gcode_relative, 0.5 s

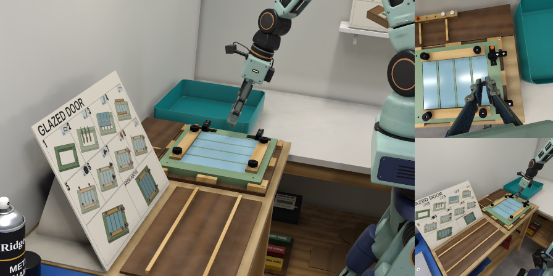R 470 -164 935, 28 4 -96, 16 -99 1, 11. Base. Camera 198 1592 1534, 18 -92 -35, -97 -22 9

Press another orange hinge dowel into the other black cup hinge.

G91 G1 X-40.6 Y-30.9 Z-18.3 A0.2 B0.3 C1.1 S0.1
